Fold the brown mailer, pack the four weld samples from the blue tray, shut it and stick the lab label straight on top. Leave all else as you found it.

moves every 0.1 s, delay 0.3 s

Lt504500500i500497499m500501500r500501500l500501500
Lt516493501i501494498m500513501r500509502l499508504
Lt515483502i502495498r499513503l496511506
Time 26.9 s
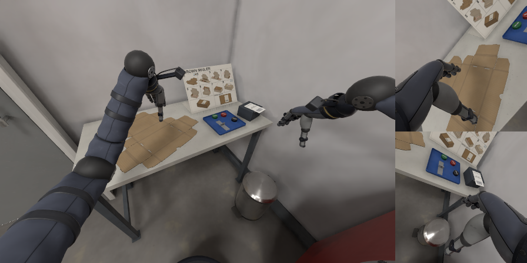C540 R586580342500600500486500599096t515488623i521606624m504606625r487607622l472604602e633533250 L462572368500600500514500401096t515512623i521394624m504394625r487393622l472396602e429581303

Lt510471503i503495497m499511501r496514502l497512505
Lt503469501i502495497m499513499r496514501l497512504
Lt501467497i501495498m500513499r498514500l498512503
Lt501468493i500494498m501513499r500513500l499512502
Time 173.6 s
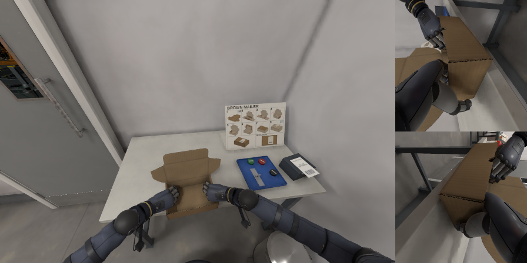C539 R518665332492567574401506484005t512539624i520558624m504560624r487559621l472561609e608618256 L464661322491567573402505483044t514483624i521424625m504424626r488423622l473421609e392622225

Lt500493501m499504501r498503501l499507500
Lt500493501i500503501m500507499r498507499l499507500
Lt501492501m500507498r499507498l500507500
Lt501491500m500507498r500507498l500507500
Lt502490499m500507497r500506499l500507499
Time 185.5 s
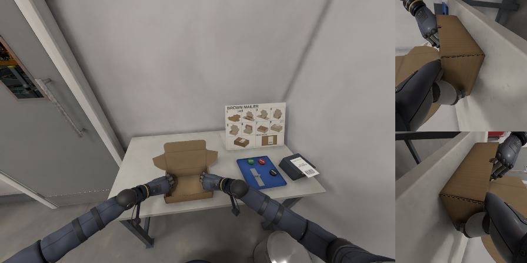C539 R515665345499566575400507493006t512538624i521558624m504560624r488560621l472561609e599623263 L458663340498568574401506491005t511457623i521436624m504436624r488436622l473435609e385612246

hold
R500502500 Lt503491497
R500500500 L500500500500500500500
hold
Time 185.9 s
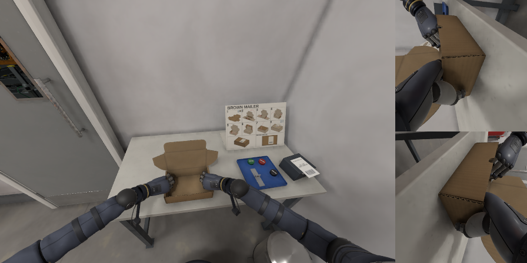C540 R515664345499567574401507493006t512538625i521558624m504560624r488560621l472561609e599623262 L458663339497568573401506491006t511457623i521436624m504436624r488436622l473435609e385612245

Lt502491497
hold
R500501500t502507498i500495499m500500499 L500501501t502493498i500502500m500501500
R500504500t501502500i500498500m500500499 L498504501501500500500t501498499i500501500r500501500l500501500
R501507500t500499500i500501500m500501500r500501500l500501500 L497508502502501500500t500501500i500499500m500499500r500499500l500499500
R501507500t500498500i500502500m500502501r500503500l500503500 L497508502t500502500i500498500m500498500r500498500l500498500
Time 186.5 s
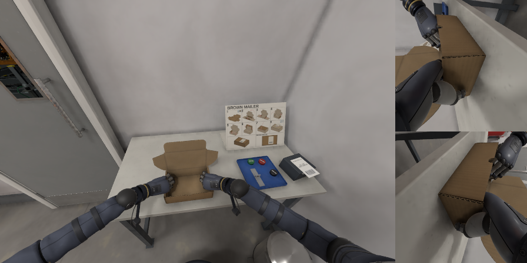C540 R515664345499567575401507492006t513538625i521559624m504560624r488560621l472561609e599623262 L458663339497568573401506491006t511457623i521436625m504436624r488436622l473435609e385612245

Rt500497500i500504500m500504501r500504500l500504500 L496508501500500501500t500503500i500496500m500496500r500496500l500496500
Rt500496500i500504500m500505501r500505500l500505500 Lt500504500i500495500m500495500r500495500l500495500
Rt501485500i500513501m500512501r500510501l500510500 Lt502518500i500489500m500489500r500491500l500490500
R501505501t502486500r500509501l500510500 Lt503518501i500492501m500493501r500495500l500494500
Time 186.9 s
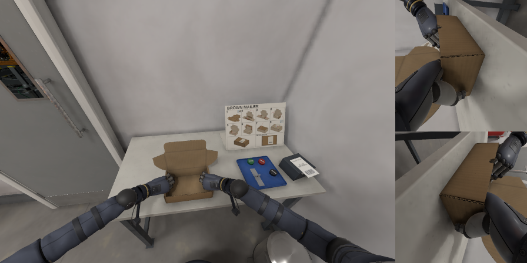C539 R514665345499567574400506493010t512536625i521560624m504561624r488561621l473563609e599623263 L458663340498568574401506492009t511459623i521435625m504434625r488434622l473433609e384611247

Rt502490499i500506500m500505500l500507500 Lt503514501i500497501m500498501
R501505501501500500500i500501500 Li500503500m500503500r500501499
Lt502502500m500503500
Rt501500500 Lt501501500
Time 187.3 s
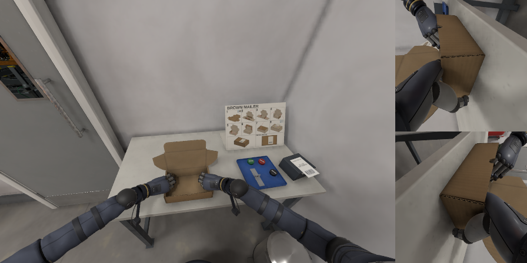C539 R514665345499567574400506493032t513525625i521571625m504572625r488570622l473572609e599623263 L458663340498568573401506491033t512473624i521425625m504425625r488426622l473425609e384611246

hold
R501504501 L497506501
hold
R501503501 L497505501
R501499501500500500500 L498501500500500501500
R500481498494500503500 L501482496494499499500
R499461494488499507500 L504461492488497497500
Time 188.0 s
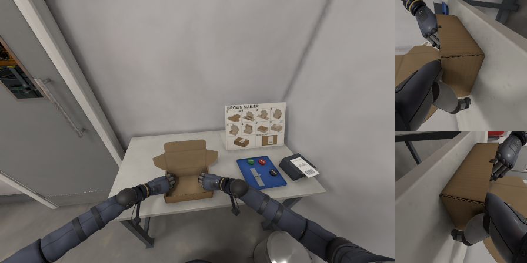C540 R514665345499568574400506493036t515521624i521572625m504572625r488572622l473575609e599623263 L458663340498568573401506491036t515479624i521428625m504428625r488427621l473425609e384611246

R500455492485501509500 L503452490486494496500
R503460492484503509500 L499457490486492495500
R506471495484507507500 L494466493487489493500
R510481498485511506500 L489475497489487492500
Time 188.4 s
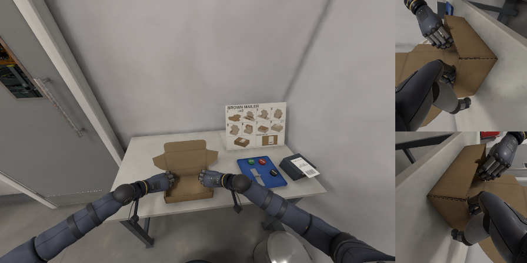C540 R515657343496574567400501492036t515521624i521572625m504572625r488572622l473575609e603619266 L458655337497575566401507488036t515479624i521428625m504428625r488427621l473425609e383609246

R512488499486513506500 L485481498491486492500
R514491499487513505500 L484483498492485492500
R515494499488514504500e502501495 L484484498492485492500
R515495500488514504500e501502494 L484484499492485493500
